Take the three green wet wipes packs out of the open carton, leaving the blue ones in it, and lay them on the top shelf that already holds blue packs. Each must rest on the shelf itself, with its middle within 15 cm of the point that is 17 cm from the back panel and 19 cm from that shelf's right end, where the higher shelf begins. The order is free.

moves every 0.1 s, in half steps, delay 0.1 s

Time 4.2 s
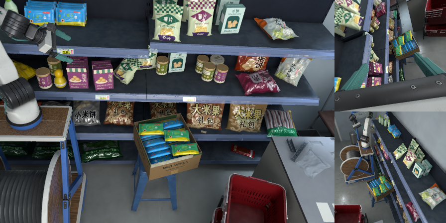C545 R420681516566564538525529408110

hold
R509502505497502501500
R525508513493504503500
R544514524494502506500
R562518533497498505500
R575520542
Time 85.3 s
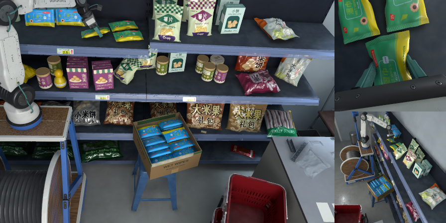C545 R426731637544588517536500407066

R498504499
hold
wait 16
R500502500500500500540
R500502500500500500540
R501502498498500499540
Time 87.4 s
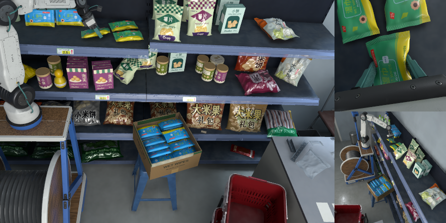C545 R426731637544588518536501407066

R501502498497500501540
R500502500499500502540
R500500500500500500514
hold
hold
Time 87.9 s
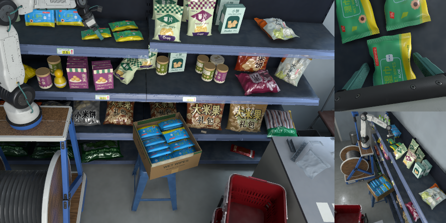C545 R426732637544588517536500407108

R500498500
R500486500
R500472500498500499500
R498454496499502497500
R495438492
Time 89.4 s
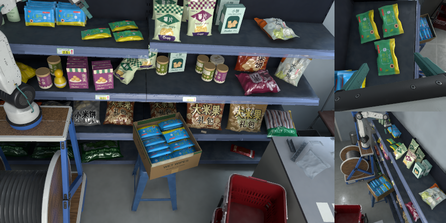C545 R415693625548586516535498406110

hold
R500500500
hold
hold
hold
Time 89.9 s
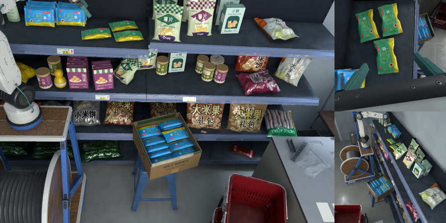C545 R415692625548587515534497406110

hold
hold
hold
hold
hold
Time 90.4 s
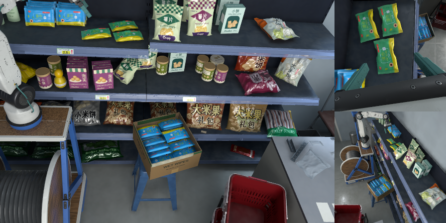C545 R415692625548587515534497406110

done
